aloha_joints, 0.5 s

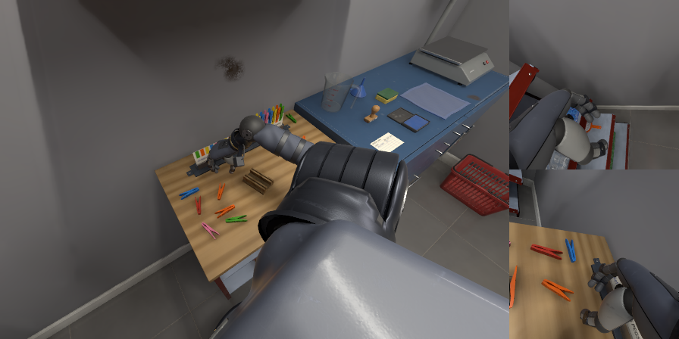R joints -16 44 15 113 55 -65 -18, 425 -399 78, 1 -4 -100, 93 37 -1, 37, tips 16 21 125, 24 73 125, 7 73 125, -10 40 66, -21 39 59. L joints 53 67 -55 111 49 -71 53, 551 350 211, 0 0 -100, -98 -19 0, 36, tips 15 -21 124, 24 -72 125, 6 -73 125, -10 -40 66, -21 -39 60. Torso joints 809. Base. Head -58 52. Camera 90 -64 664, 33 -53 -79, -85 -53 0
[0.928, 1.173, -0.959, 1.933, 0.847, -1.246, 0.931, 0.38, 0.015, -0.021, 0.124, 0.024, -0.072, 0.125, 0.006, -0.073, 0.125, -0.010, -0.040, 0.066, -0.021, -0.039, 0.060, -0.275, 0.770, 0.266, 1.968, 0.968, -1.139, -0.317, 0.39, 0.016, 0.021, 0.125, 0.024, 0.073, 0.125, 0.007, 0.073, 0.125, -0.010, 0.040, 0.066, -0.021, 0.039, 0.059, 0.809, 0.000, 0.000, 0.000, -1.015, 0.903]

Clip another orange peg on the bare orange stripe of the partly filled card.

[0.928, 1.172, -0.959, 1.932, 0.847, -1.246, 0.931, 0.38, 0.015, -0.021, 0.124, 0.024, -0.072, 0.125, 0.006, -0.073, 0.125, -0.010, -0.041, 0.066, -0.021, -0.040, 0.060, -0.236, 0.728, 0.179, 1.842, 1.071, -1.083, -0.437, 0.39, 0.016, 0.020, 0.125, 0.024, 0.073, 0.125, 0.007, 0.073, 0.125, -0.010, 0.040, 0.066, -0.021, 0.039, 0.059, 0.809, 0.000, 0.000, 0.000, -1.015, 0.903]
